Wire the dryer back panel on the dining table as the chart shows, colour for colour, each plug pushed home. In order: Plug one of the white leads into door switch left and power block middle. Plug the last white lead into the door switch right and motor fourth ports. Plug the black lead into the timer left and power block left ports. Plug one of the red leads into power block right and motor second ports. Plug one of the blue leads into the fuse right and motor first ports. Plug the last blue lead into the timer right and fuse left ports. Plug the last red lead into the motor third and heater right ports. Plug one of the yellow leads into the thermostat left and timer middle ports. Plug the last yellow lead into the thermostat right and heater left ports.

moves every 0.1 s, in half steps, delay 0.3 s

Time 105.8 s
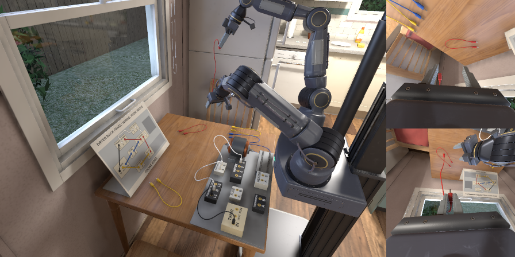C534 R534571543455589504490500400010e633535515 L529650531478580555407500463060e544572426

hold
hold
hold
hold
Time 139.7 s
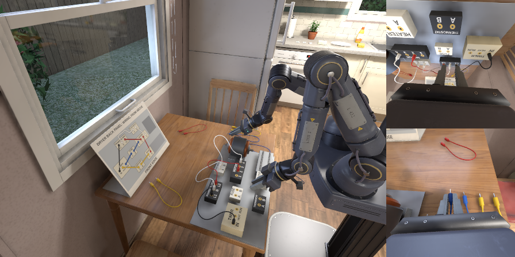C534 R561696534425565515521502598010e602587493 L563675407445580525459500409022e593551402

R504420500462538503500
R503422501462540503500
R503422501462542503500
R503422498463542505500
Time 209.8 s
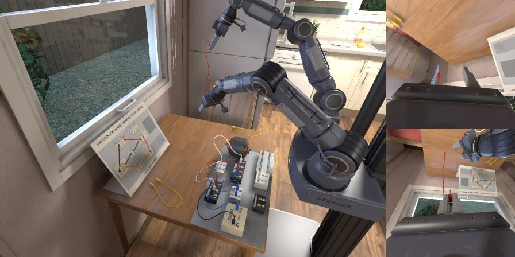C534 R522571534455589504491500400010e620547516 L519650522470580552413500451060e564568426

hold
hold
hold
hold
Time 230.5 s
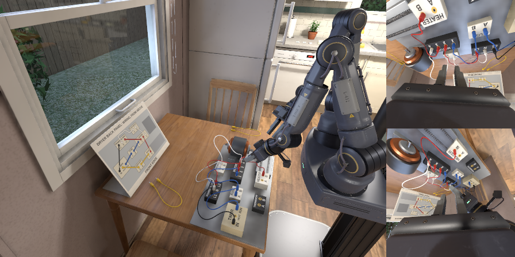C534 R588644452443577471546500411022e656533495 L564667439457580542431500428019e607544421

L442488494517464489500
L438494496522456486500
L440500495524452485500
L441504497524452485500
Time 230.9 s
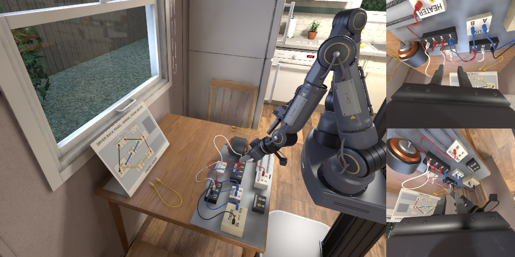C534 R588644452443577471546500411022e656533495 L557665438455579541438505422040e605543416

L443508496524454485500
L443510496525454484500
L443510496530456483500e457522477
L446512497530458483500e455524470
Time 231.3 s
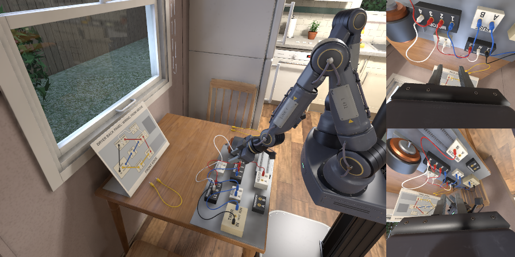C534 R588644452443577471546500411022e656533495 L543665438450578538470526408040e597545410

L444512498531458482500e451526460
L444512498531460482500
L443512496533460481500
L446512497533460481500
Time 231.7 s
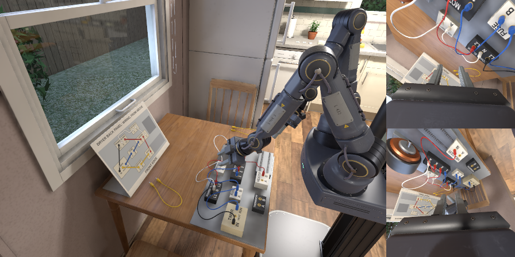C534 R588644452443577471546500411022e656533495 L530668437447577536507547412040e587550404

L444512498533460481500
L445512499533462481500
L445512499535462480500
L444510498535462480500
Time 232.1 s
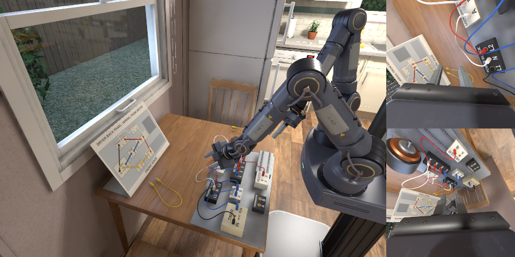C534 R588644452443577471546500411022e656533495 L516671436446575539544564437040e575558392

L442512499535462477500
L443512500535462477500
L445512499535462480500
L447512498535464480500
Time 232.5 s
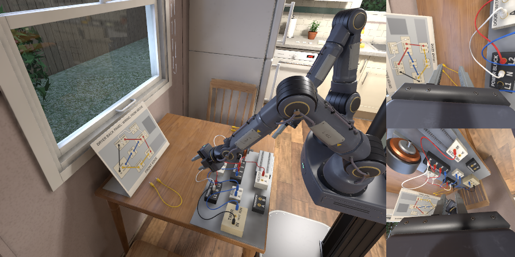C534 R588644452443577471546500411022e656533495 L505674436446573542565568467040e569566383

L445512499535464477500
L444514498535464477500
L446514501535466477500
L446516501535464477500
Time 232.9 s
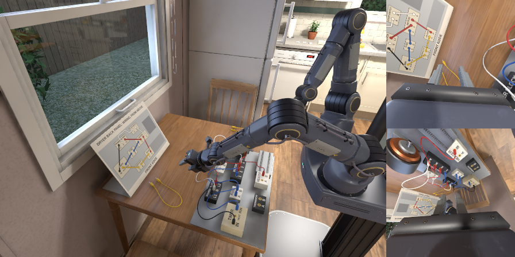C534 R588644452443577471546500411022e656533495 L492677436445570545580559506040e563577374

L446518501534464476500
L447520503534466476500
L448526504534466476500
L456536509529470479500
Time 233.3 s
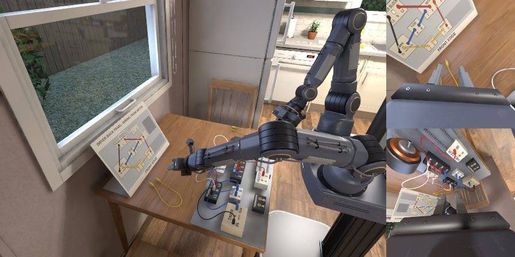C534 R588644452443577471546500411022e656533495 L479681436445567549583537542040e558590370

L462544515524476482500
L472542515515486490500
L481536512507492496500
L493518504
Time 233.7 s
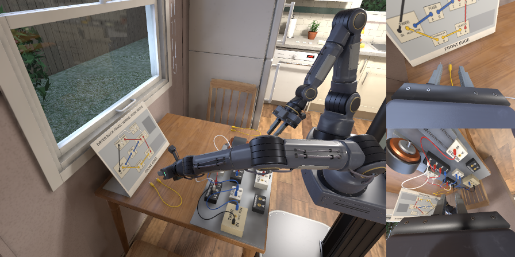C534 R588644452443577471546500411022e656533495 L467688437444565551573508568040e555604373

hold
hold
hold
hold
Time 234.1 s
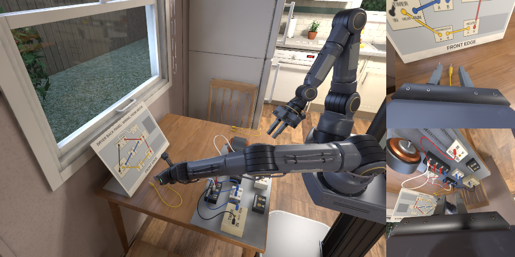C534 R588644452443577471546500411022e656533495 L463696439444565552568499573040e553614378

hold
L500506504500502500488
L499516506500504500500
L498528508500506500500
L495534508499508503500e504556510
L495532508
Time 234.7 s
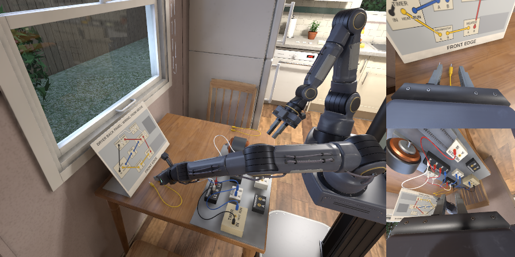C534 R588644452443577471546500411022e656533495 L462696439444564552568500573040e553615378

L496526505
L499516506500500500500
L502510503
hold
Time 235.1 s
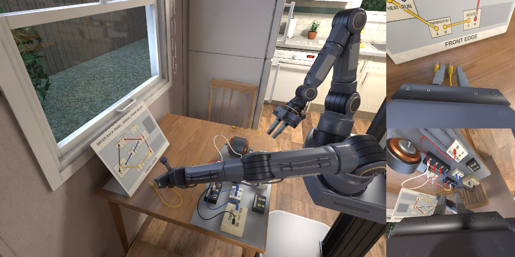C534 R588644452443577471546500411022e656533495 L461703441446564555571500570028e554625381

hold
hold
L502498499500500500472
hold
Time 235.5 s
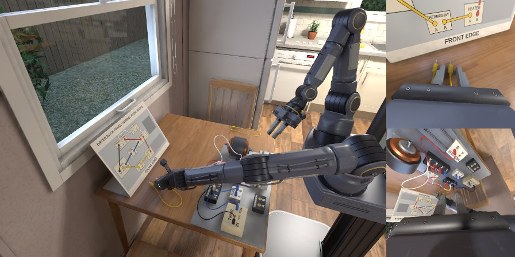C534 R588644452443577471546500411022e656533495 L461706441446564555572500570028e554628383

hold
hold
hold
hold
hold
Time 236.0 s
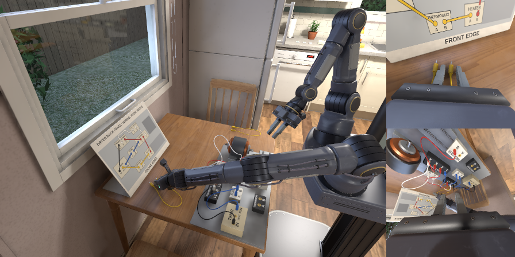C534 R588644452443577471546500411022e656533495 L461706441446564555572500570019e554628383

hold
L501486502
L503472501
L504448500498502501500
L504430500497504502500
